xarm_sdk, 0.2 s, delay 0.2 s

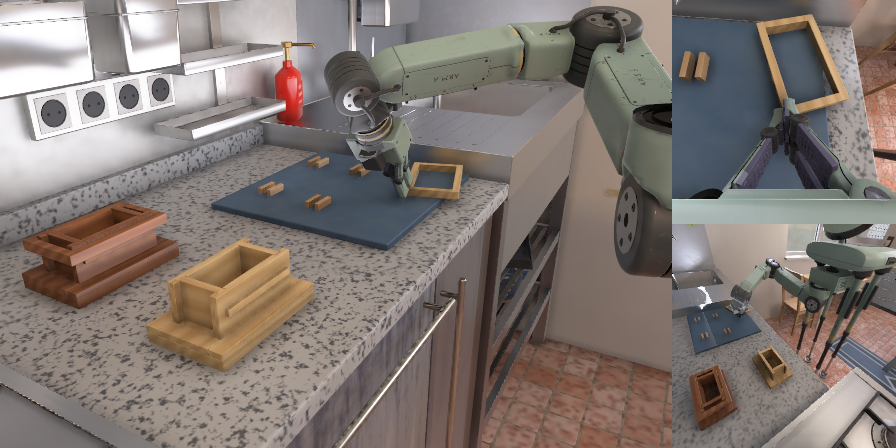R 642 -246 38, -6 -62 -79, -100 1 7, 0. Base. Camera 254 624 375, 47 -79 -40, -86 -51 -1
arm.set_servo_cartesian([642.4, -246.0, 37.7, 175.0, -37.9, -87.2])
arm.set_gripper_position(0)
base.move(0.0, 0.0, 0.0)

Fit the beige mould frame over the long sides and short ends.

arm.set_servo_cartesian([644.2, -247.6, 46.6, 175.8, -38.1, -87.7])
arm.set_gripper_position(283)
base.move(0.0, -0.2, 0.0)
